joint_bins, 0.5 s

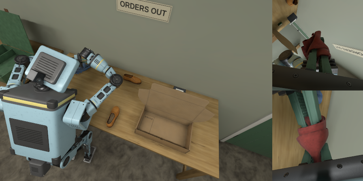R joints 130 33 -68 102 70 -95 -41, 600 -132 255, 57 9 -82, 78 25 57, 14. L joints 133 26 -104 95 68 16 158, 583 -97 264, 25 -97 7, 59 21 78, 7. Torso joints 319. Base. Camera -269 -641 1071, 60 6 -79, 19 -98 6

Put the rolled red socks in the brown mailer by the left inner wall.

128 128 128 128 128 128 128 17 123 133 135 132 121 123 106 23 128 128 128 128
